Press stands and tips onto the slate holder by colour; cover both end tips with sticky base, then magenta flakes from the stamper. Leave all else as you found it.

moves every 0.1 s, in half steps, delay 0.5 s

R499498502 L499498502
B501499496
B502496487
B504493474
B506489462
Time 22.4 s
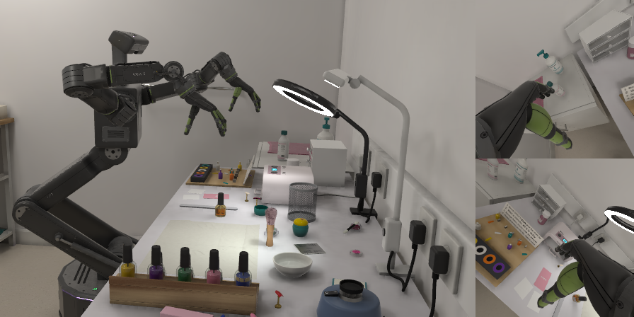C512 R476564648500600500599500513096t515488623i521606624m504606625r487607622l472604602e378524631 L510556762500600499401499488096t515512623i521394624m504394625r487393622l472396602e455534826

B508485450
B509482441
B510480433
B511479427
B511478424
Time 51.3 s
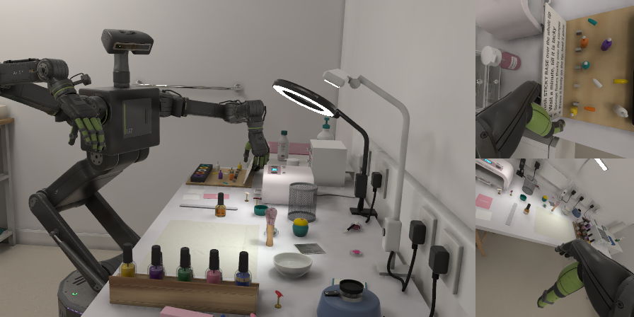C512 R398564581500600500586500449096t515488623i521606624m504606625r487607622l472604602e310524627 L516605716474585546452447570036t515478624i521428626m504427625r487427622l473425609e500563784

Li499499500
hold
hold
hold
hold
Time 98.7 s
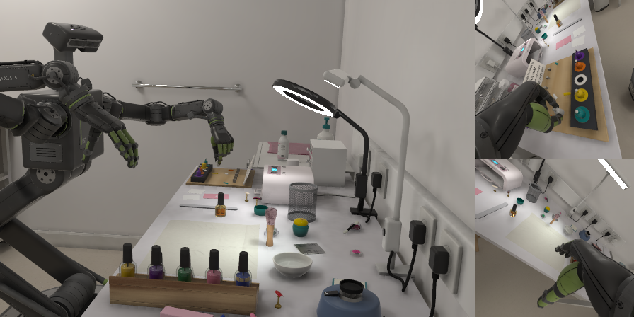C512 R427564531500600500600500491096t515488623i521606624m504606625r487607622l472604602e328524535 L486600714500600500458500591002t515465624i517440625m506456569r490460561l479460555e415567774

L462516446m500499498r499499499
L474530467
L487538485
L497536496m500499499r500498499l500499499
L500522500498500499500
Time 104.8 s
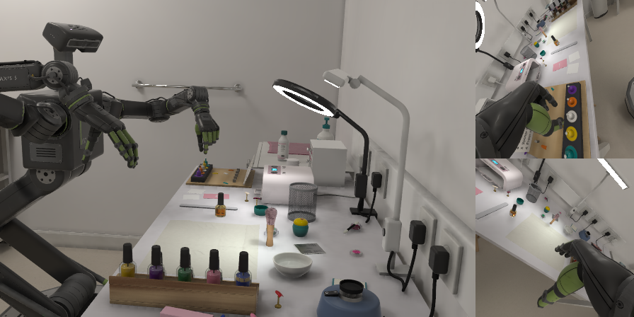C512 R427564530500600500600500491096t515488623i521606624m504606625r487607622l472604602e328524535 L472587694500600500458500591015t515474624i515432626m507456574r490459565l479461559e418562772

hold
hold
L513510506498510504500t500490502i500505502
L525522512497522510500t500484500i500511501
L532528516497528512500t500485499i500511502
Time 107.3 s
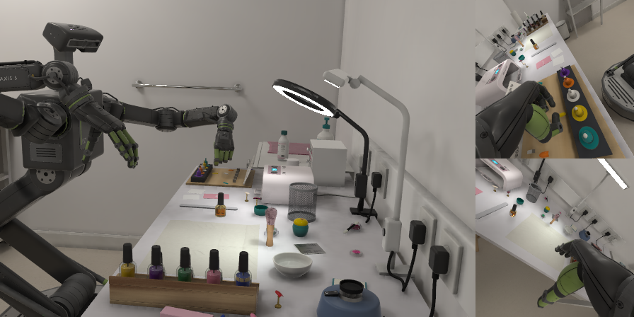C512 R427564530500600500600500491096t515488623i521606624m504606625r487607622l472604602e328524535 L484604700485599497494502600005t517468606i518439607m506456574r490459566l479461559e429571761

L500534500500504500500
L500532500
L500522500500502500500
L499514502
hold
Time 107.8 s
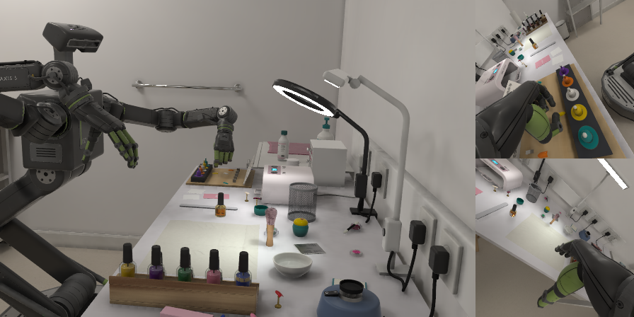C512 R427564530500600500600500491096t515488623i521606624m504606625r487607622l472604602e328524535 L484606700485599497494502600005t517467607i518439608m506456574r490459566l479461559e429571760

hold
hold
Lt500495500i500505500
hold
hold
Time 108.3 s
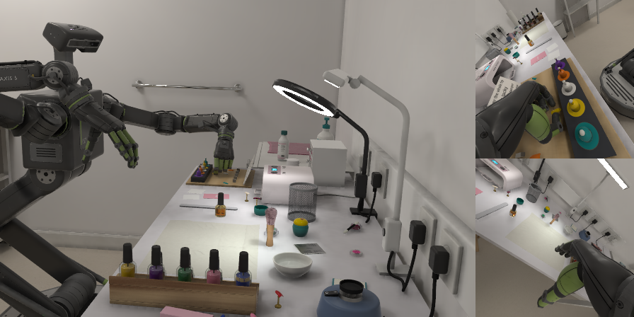C512 R427564530500600500600500491096t515488623i521606624m504606625r487607622l472604602e328524535 L484613699484599497496502600005t518468606i518439608m506456574r490459566l479461559e429574759

Li501505500
Li501505500
Lt500499500i501505500
Lt500501499i500501499
Li500501498m500500497r500500498l500500498
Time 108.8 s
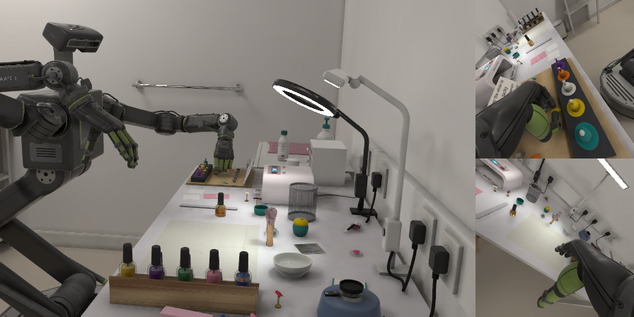C512 R427564530500600500600500491096t515488623i521606624m504606625r487607622l472604602e328524535 L484613699484599497496502600000t518464606i518442608m506456574r490459566l479461559e429574759

Lt500497498i500503498r500500497
Lm500500497l500500497
Lt500497500i500503500m500500497r500500497
Lt501498500m500500497l500499498
hold
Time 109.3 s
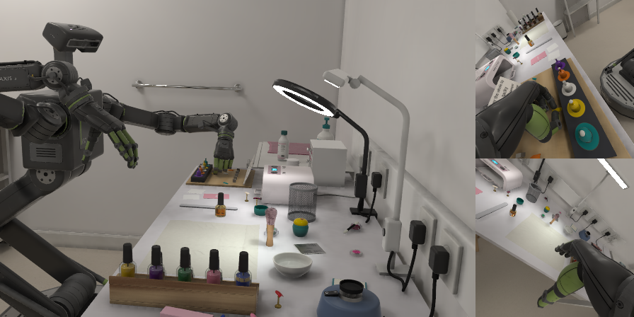C512 R427564530500600500600500491096t515488623i521606624m504606625r487607622l472604602e328524535 L484613699484599497496502600000t517464606i519445608m506456574r490459566l479461559e429574759

hold
hold
hold
L501500503
L501498503
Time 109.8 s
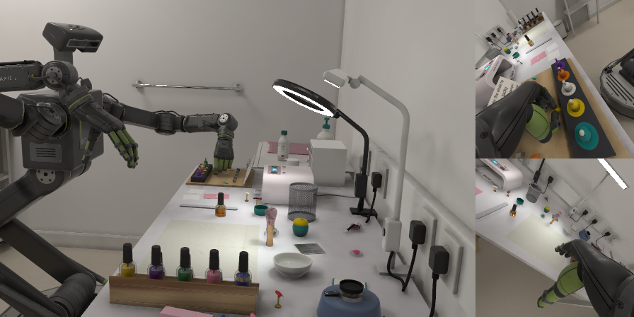C512 R427564530500600500600500491096t515488623i521606624m504606625r487607622l472604602e328524535 L484613700484599497496502600000t517464606i519445608m506456569r491459561l478460556e428574759

L499496502
hold
L500494500
L500494500
hold
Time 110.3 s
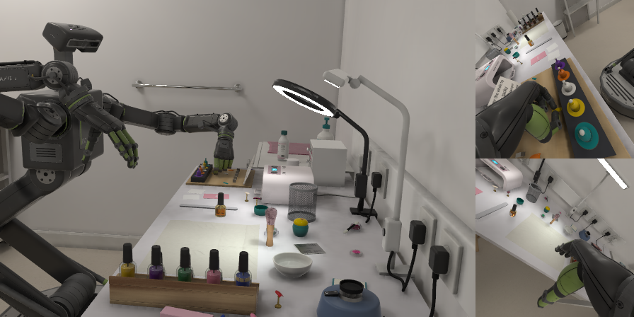C512 R427564530500600500600500491096t515488623i521606624m504606625r487607622l472604602e328524535 L484613700484599498496502600000t518464606i519445608m506456569r491459561l478460555e429574759

hold
hold
hold
hold
hold
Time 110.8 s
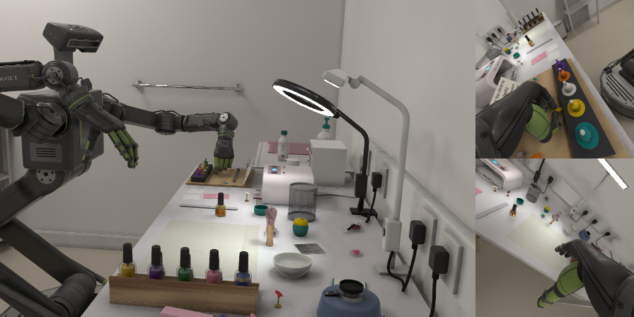C512 R427564530500600500600500491096t515488623i521606624m504606625r487607622l472604602e328524535 L484612700484599498496502600000t518464607i519446608m506456569r491459561l478460555e429574759

hold
L499496502
L499494502i500501499
L499492502
L500492500m500500501
Lr499500501l501501501
hold
Lm500500501
Li500501500
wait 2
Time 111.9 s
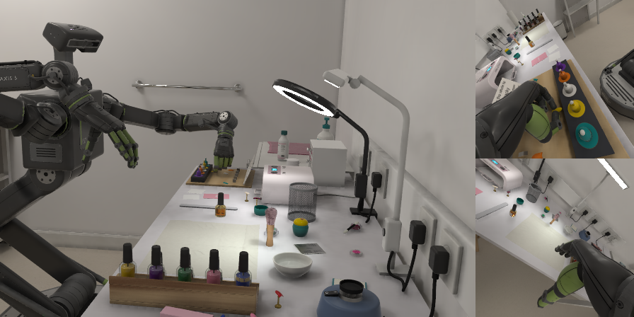C512 R427564530500600500600500491096t515488623i521606624m504606625r487607622l472604602e328524535 L484611700484599498496502600000t518464607i519446608m506456569r491459561l478460555e429573760

Lt500498499
hold
hold
L499496502
L499492502
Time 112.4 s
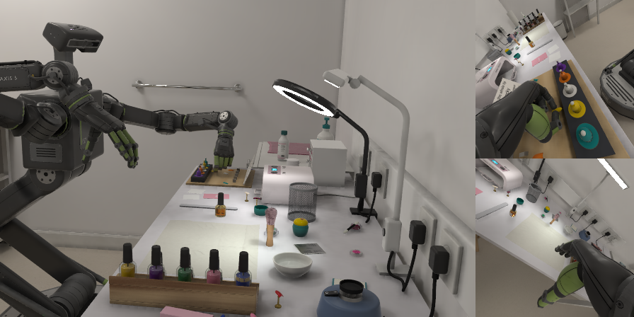C512 R427564530500600500600500491096t515488623i521606624m504606625r487607622l472604602e328524535 L484611700484599498496502600000t518464607i519445608m506456570r490460562l479461556e429573759

L501486503e501488503
L501482503
L500478500
L498476499
L500474500
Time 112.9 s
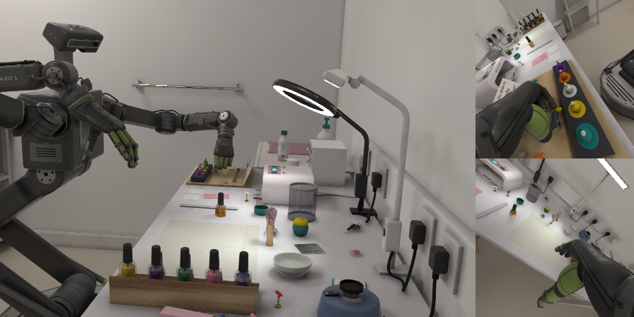C512 R427564530500600500600500491096t515488623i521606624m504606625r487607622l472604602e328524535 L484610700484599498496502600000t518464607i519445608m506456570r490460562l479461556e429573759

L499474502
L496474505
L490476506500496500500
L485480508500484500500
L480486510500472500500
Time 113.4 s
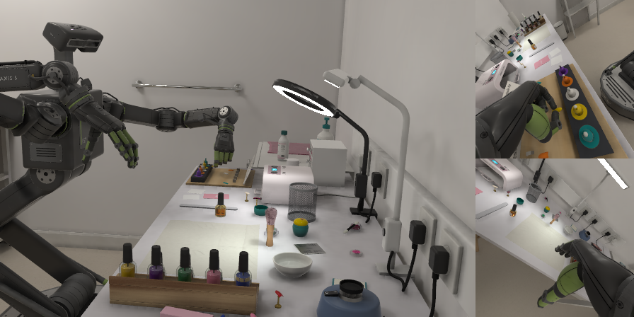C512 R427564530500600500600500491096t515488623i521606624m504606625r487607622l472604602e328523535 L484605700484599497496502600000t518464607i519445608m506456570r490460562l479461556e429571760

L473494514500468500500
L471498515498468499500
L472498515498468499500
L475500515500470500500
L482504509500480500500
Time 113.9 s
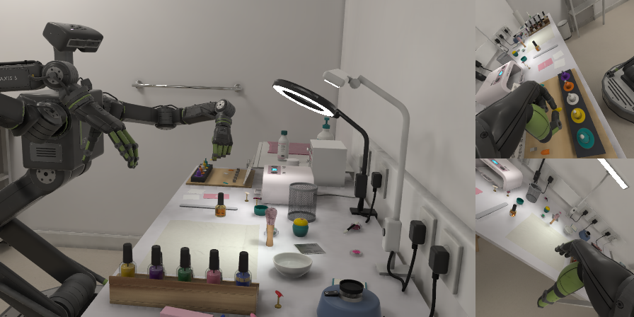C512 R427564530500600500600500491096t515488623i521606624m504606625r487607622l472604602e328523535 L482599701485599497489502599000t518464607i519445608m506456570r490460562l479461556e428569762

L489506504500490500500
L497504501
hold
hold
L499500502
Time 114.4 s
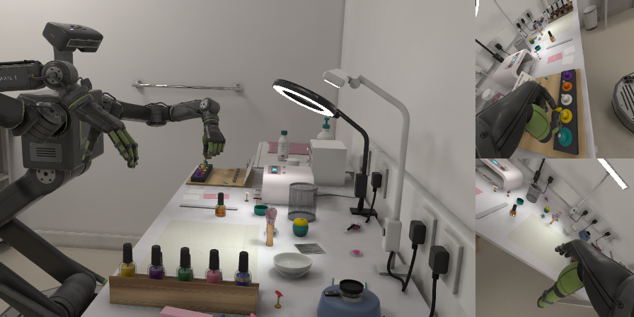C512 R427564531500600500600500491096t515488623i521606624m504606625r487607622l472604602e328524535 L475599704486599492463502593000t518464607i519445608m506456570r490460562l479461556e416568773

hold
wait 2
L500504500
L499508502
L499510502
L500506500500498500500
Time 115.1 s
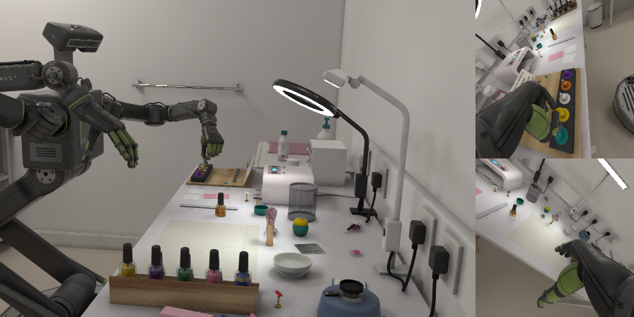C512 R427564531500600500600500491096t515488623i521606624m504606625r487607622l472604602e328524535 L474600705487599492459502591000t518464607i519445608m506456570r490460562l479461556e414568775

L500504500
hold
hold
Lt500499500
Lt500500501i500501500
Lt500502500i500498500
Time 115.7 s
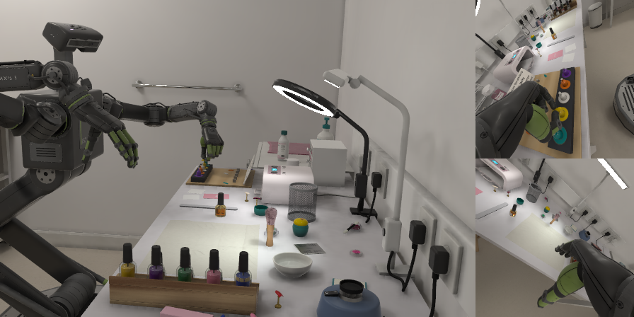C512 R427564531500600500600500491096t515488623i521606624m504606625r487607622l472604602e328523535 L474602705487599492458502591000t518464606i519446608m506456570r490460562l479461556e413568775

Lt500505500i499495500
Lt500505501
L502500501t500503500i499495500
Lt500500499m500500502r500500502l500500502
Lt500499500
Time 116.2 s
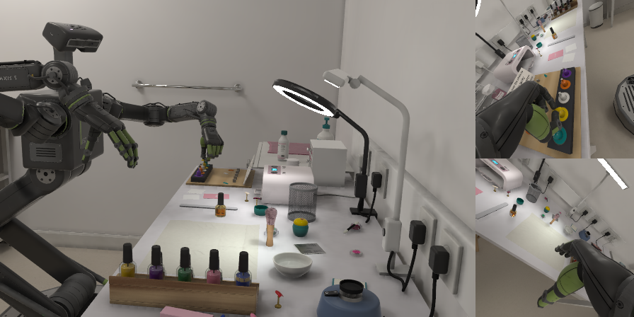C512 R427564530500600500600500491096t515488623i521606624m504606625r487607622l472604602e328523535 L474602704487599492458502591000t518464607i519446608m506456570r490460562l479461556e413568775

L500494500t500499500m500500502r500500502
L500488500m500500502r500500502l500500502
L500486500m500500502
hold
Lr500500501
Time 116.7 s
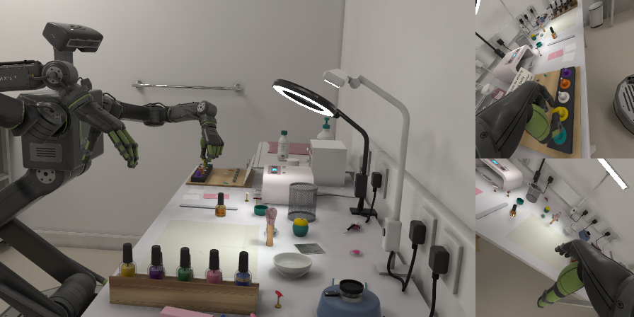C512 R427564531500600500600500491096t515488623i521606624m504606625r487607622l472604602e328523535 L474602705487599492458502591005t517468606i518439608m506456570r490460562l479461557e413568775

Lm500500501
hold
L497500501503500495500t500495500i501505500e496492505
L496500500509500482500e485486513
L496498498511500478500t500496500i501505500
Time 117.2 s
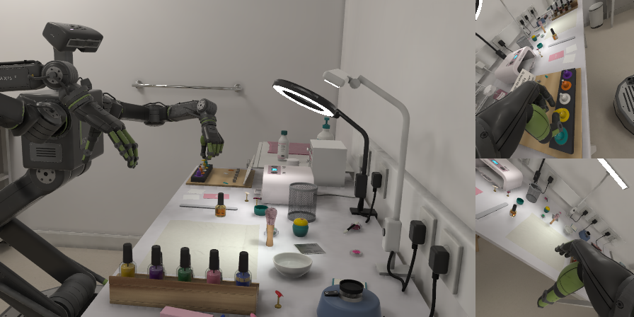C512 R427564531500600500600500491096t515488623i521606624m504606625r487607622l472604602e328523535 L474600704487599492458502591005t517467607i518439608m506457573r490460565l478461560e414568775

L496498498i500505500
Li500505500
L502504501t500503500i500501500
L502506501t500496497i501506496m500500499r500500499l501500499
Lt502487492i503513491m500500497r500500497l501500497
Lt501490495i502510495
